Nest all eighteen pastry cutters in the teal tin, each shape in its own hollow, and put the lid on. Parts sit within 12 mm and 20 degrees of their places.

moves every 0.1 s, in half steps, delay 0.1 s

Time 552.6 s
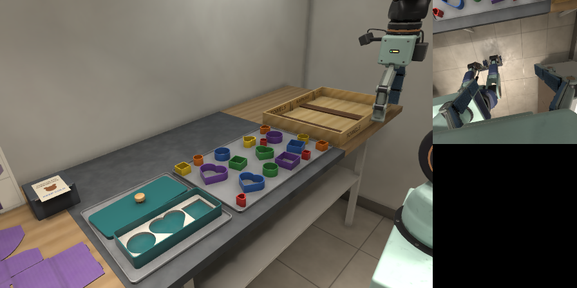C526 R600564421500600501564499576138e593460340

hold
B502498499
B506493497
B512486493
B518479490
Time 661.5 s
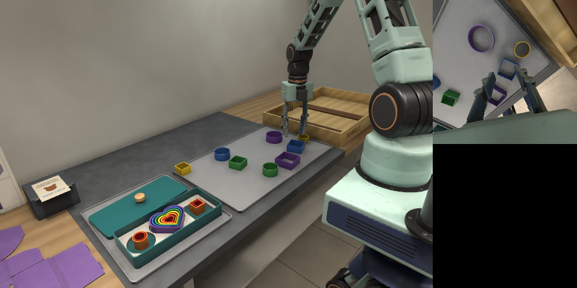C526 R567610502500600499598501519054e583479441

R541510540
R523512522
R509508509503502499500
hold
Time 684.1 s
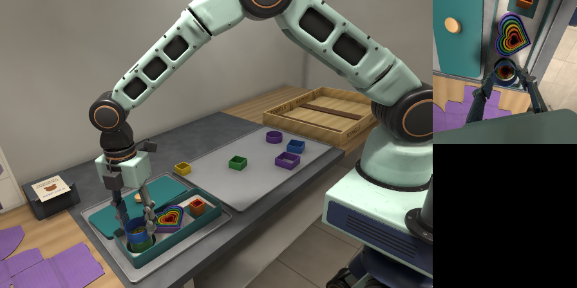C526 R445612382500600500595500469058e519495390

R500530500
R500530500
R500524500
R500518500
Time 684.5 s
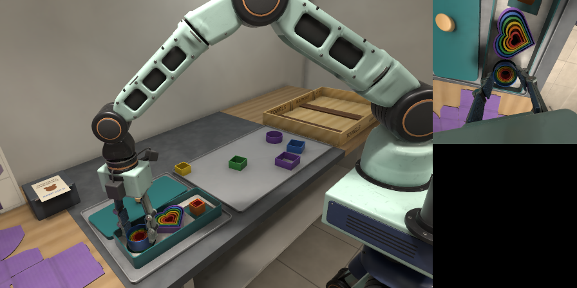C526 R445619383500600500595500469058e517497389

R500510500
hold
hold
R500500500500500500512
hold
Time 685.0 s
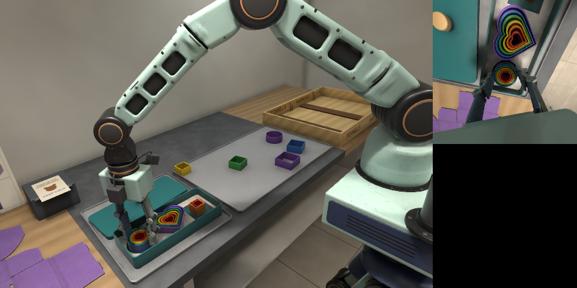C526 R445620383500600500595500469058e516499389

hold
hold
R500496500
R500482500
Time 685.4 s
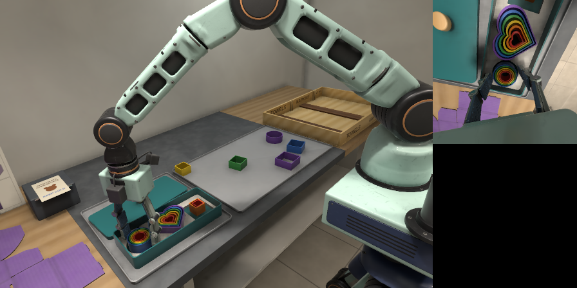C526 R445620383500600500595500469070e516499389

R502464501
R508444511
R520436527500500500509
R547452560
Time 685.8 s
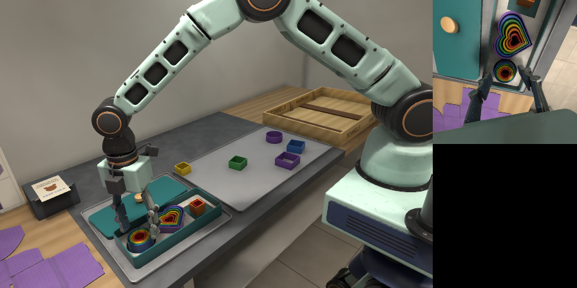C526 R446613383500600500595500469070e519494390

R570476589501498498500
R580492605
R580498605498496499500e550466553
R582502606e549472555
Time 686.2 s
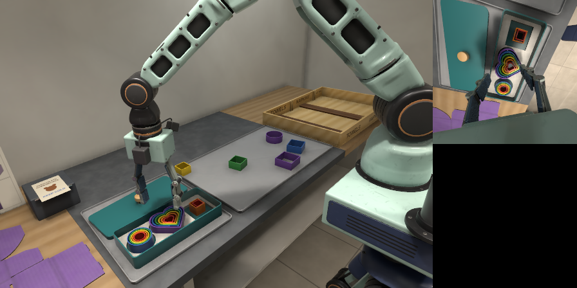C526 R459606401499600500595501470079e530484397

R584502607501498498500e547476549
R581502603501498498500
R581504603501496498500
R580504602
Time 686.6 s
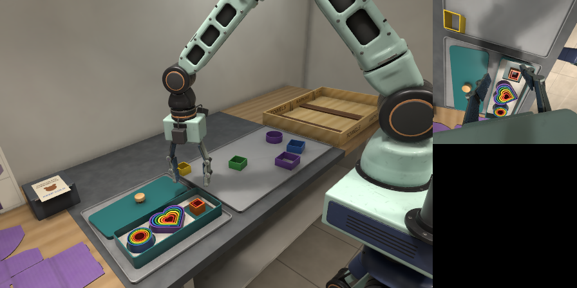C526 R476607424499600500596501472079e541478408

R580504605501498498500
R582504606500498500500
R582504606500498500500
R579502604501496498500
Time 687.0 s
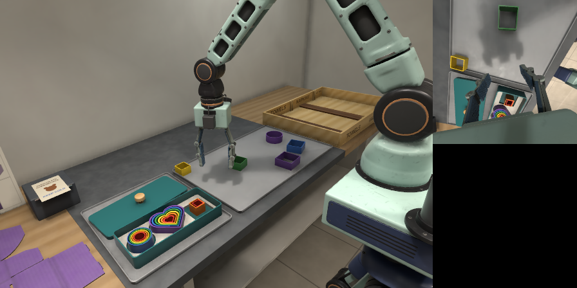C526 R494608447499600500597501474079e550476417

R580504602
R580504605500498500500
R580504605500498500500
R582504606501498498500
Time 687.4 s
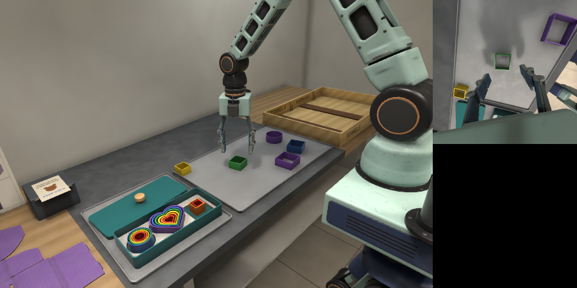C526 R511608470500600500597500477079e557477427

R581504603501496498500e539520552
R580502605
R582504606502498501500
R579504604502498501500
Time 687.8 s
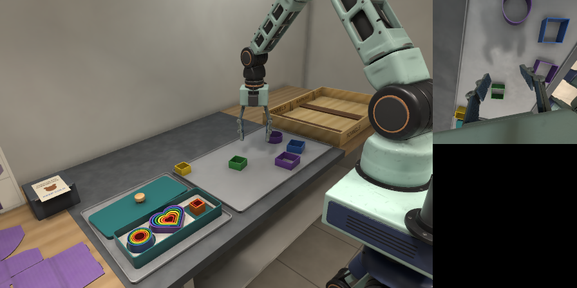C526 R529609494500600499598500479079e566481438

R575504598500498500500
R569506588501496498500
R553512570
R533514547
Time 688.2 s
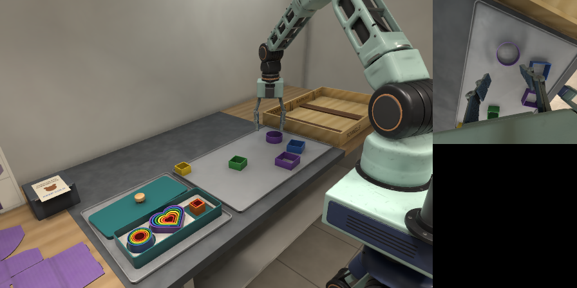C526 R547610517500600499598500482079e574491451

R520514527502500501500
R509508513
hold
R498500499
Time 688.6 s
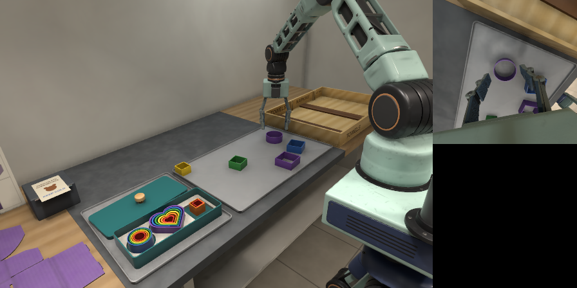C526 R551613522500600500598500482079e575493454

hold
R500502500
R501510498
R500518496
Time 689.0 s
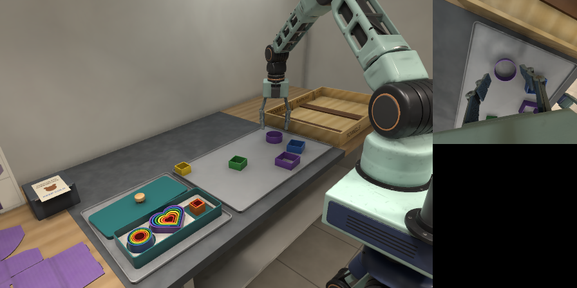C526 R551613522500600500598500482079e575493454

R499526497
R500530500
R500530500
R500524500500500500480
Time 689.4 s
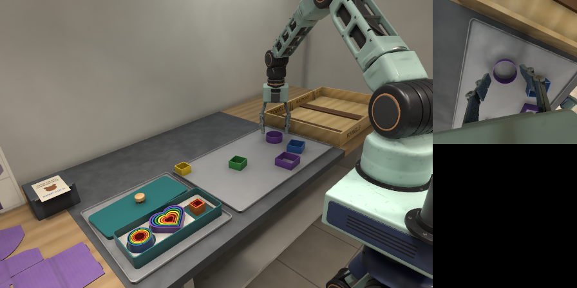C526 R551618522500600500598500482079e574496455

R500516500
hold
R500502500
hold
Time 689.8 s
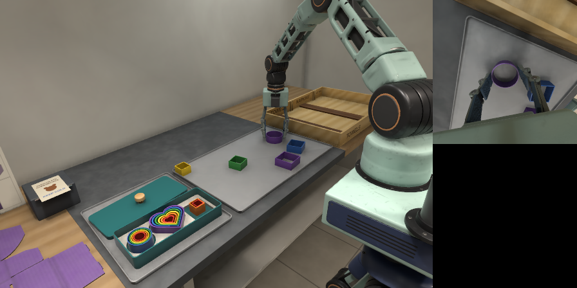C526 R551622522500600500598500482067e574497457

hold
hold
R500500500500500500490
hold
hold
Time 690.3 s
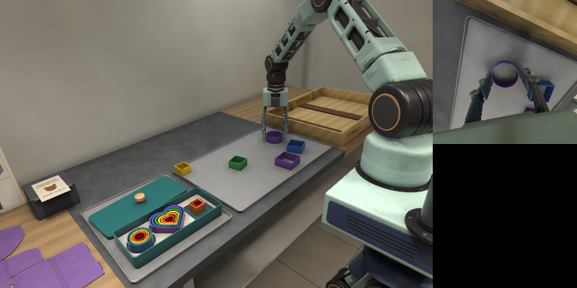C526 R551622522500600500598500482066e574497457

R500482500
R498462499
R495434496
R488422483
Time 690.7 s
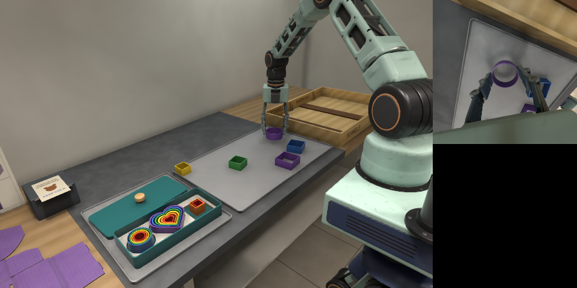C526 R551614521500600500598500482066e574493453

R462436451e496450454
R433466413498502499500e479452446
R419488397e467458444
R416496393498502499500e464464445
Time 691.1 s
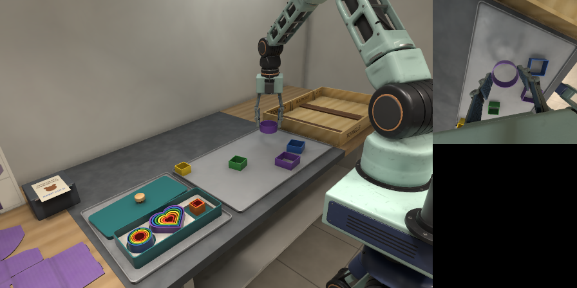C526 R538605505500600500598500481066e571483442

R420498395500504500500e467470449
R417500391
R419500392498502499500
R418500394498504499500
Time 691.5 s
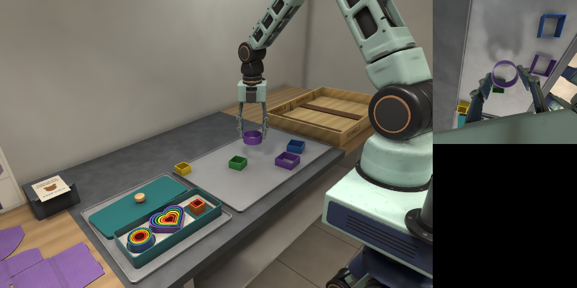C526 R523604484500600501598500479066e565478433

R416500393
R420500395499502502500
R420500395499502502500
R418500394
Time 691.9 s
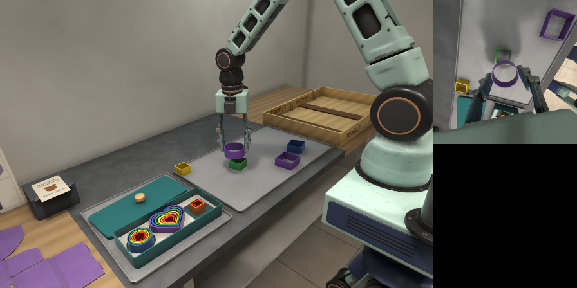C526 R505605461500600501597500476066e557475423

R416500393498504499500
R418500394
R418500394499502502500e461510466
R417500396499502502500e460512468
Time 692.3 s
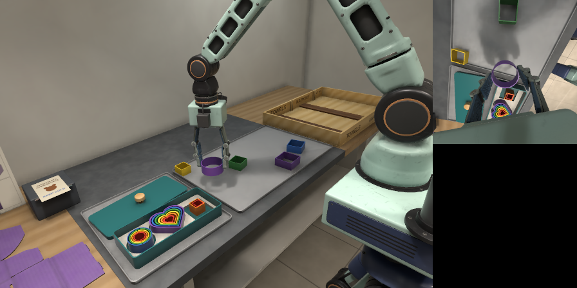C526 R487605437501600500597499474066e548475413

R416500393500504500500e455516465
R414500392
R418502394499502502500
R420502395499502502500
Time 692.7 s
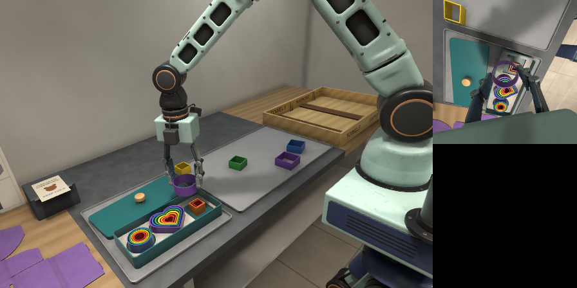C526 R468604414501600500596499472066e538479405

R419504397501502503500
R420508399501502503500
R431516412499502502500
R445522429499502502500
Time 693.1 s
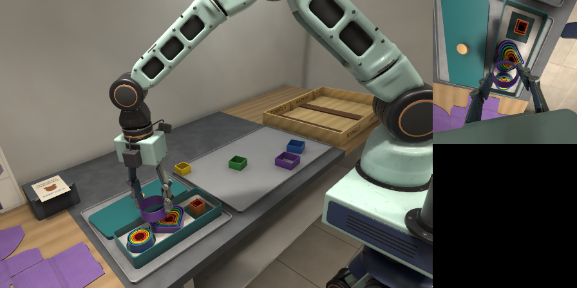C526 R450606389501600501595499470066e523489393

R465526457499502502500
R484524479499502502500
R495516493
hold
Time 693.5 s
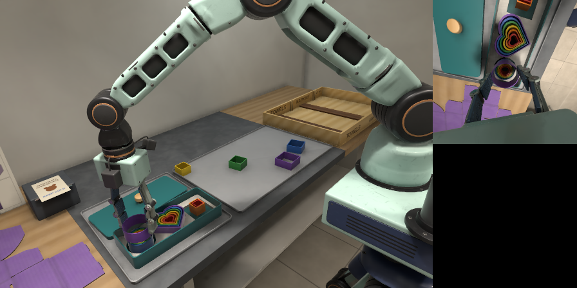C526 R445611382500600500595500469066e519494390

R501500503
hold
hold
hold
R500504500
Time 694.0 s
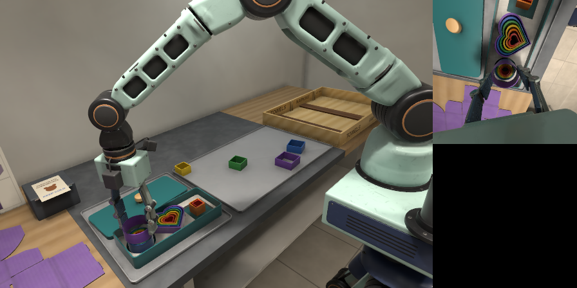C526 R445611382500600500595500469066e519494390

R499510502
R499518502
R502524501
R502528501
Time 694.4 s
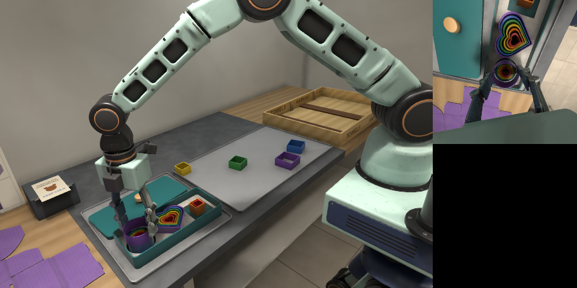C526 R445614383500600500595500469066e518495390

R500530500
R498524499
R500518500
R500514500
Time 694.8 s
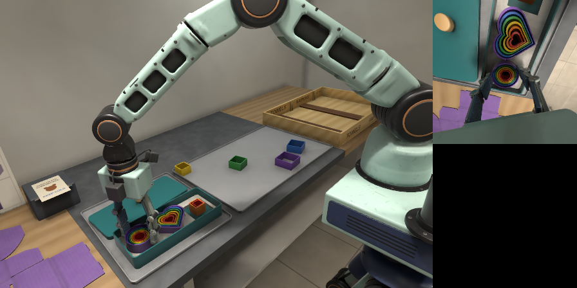C526 R445619383500600500595500469066e516498390

hold
hold
R499502497
R498498495
R499498493
